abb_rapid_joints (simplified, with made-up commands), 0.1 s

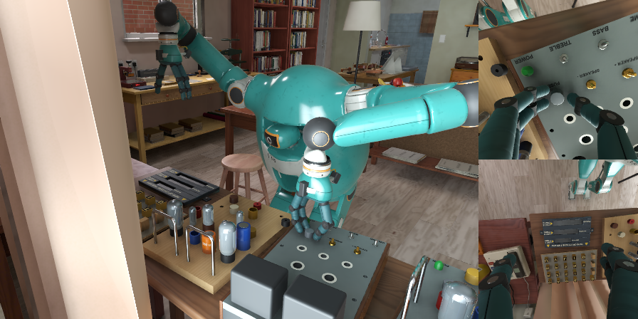R joints 19 128 37 110 133 -99 -46, 363 -299 322, 0 0 -100, 0 100 0, 126, tips 0 -75 146, 12 74 147, -12 74 147. L joints 115 90 -91 125 -83 75 134, 425 273 77, 0 -1 -100, 24 97 -1, 27, tips 0 22 146, 12 -21 147, -12 -22 147. Torso joints 387. Base. Camera 1058 603 520, -70 -61 -36, -66 75 1
T_ROB_R: MoveAbsJ [19.2,127.8,37.2,110.4,133.4,-98.6,-45.9], v10, fine, tool0;
T_ROB_R: g_MoveTo 126.1;
T_ROB_R: Set_thumb [0.0,-74.9,145.6];
T_ROB_R: Set_index [11.5,73.6,146.7];
T_ROB_R: Set_middle [-11.5,73.6,146.7];
T_ROB_L: MoveAbsJ [114.7,89.9,-91.4,124.6,-82.8,75.0,134.2], v10, fine, tool0;
T_ROB_L: g_MoveTo 26.7;
T_ROB_L: Set_thumb [0.0,22.3,145.9];
T_ROB_L: Set_index [11.5,-21.4,146.8];
T_ROB_L: Set_middle [-11.5,-21.6,146.7];
Set_torso [387.0];
Set_base [0.0,0.0,0.0];

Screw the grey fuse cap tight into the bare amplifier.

T_ROB_L: MoveAbsJ [114.0,90.2,-90.7,125.0,-83.0,74.8,154.3], v30, fine, tool0;
T_ROB_L: g_MoveTo 26.9;
T_ROB_L: Set_thumb [0.0,22.2,146.0];
T_ROB_L: Set_index [11.5,-21.3,146.9];
T_ROB_L: Set_middle [-11.5,-22.0,146.6];
